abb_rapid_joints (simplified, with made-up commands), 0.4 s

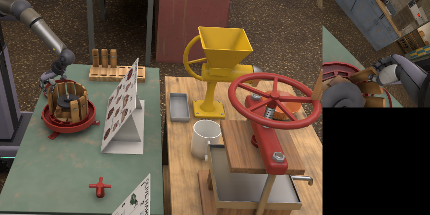R joints 123 51 -4 59 -43 -88 155, 344 -536 187, 0 1 -100, -100 4 0, 9, tips 12 28 104, 21 50 105, 5 50 105, -8 35 52. Torso joints 827. Base. Camera 756 -2003 1225, 6 79 -60, 100 -3 6
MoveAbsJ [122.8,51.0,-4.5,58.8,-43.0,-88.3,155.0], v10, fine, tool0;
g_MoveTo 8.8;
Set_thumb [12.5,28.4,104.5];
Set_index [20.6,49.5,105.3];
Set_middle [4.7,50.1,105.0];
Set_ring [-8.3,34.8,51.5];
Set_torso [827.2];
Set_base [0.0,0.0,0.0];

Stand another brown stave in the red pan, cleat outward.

MoveAbsJ [120.9,51.1,-3.8,58.0,-42.5,-87.5,154.8], v20, fine, tool0;
g_MoveTo 0.0;
Set_thumb [12.6,33.4,103.2];
Set_index [20.1,47.0,104.5];
Set_middle [5.1,48.7,104.4];
Set_ring [-8.3,34.9,51.5];
Set_base [0.0,0.1,0.0];
